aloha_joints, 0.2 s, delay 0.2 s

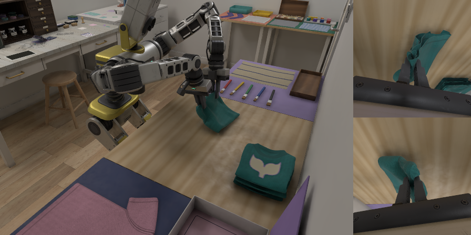R joints 119 33 -105 114 -75 66 -7, 403 -46 101, 18 23 -96, -98 9 -17, 10. L joints 131 30 -123 110 -60 54 149, 421 63 98, 14 -26 -95, 98 -7 16, 10. Torso joints 240. Base. Camera 725 -919 660, -37 74 -56, 89 45 1
[2.295, 0.532, -2.155, 1.928, -1.040, 0.938, 2.604, 0.09, 2.070, 0.576, -1.832, 1.996, -1.317, 1.157, -0.130, 0.09, 0.240, 0.000, 0.000, 0.000]

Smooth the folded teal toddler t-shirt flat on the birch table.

[2.304, 0.540, -2.214, 2.072, -1.137, 0.832, 2.724, 0.06, 2.060, 0.580, -1.889, 2.125, -1.409, 1.081, -0.004, 0.07, 0.240, 0.000, 0.000, 0.000]
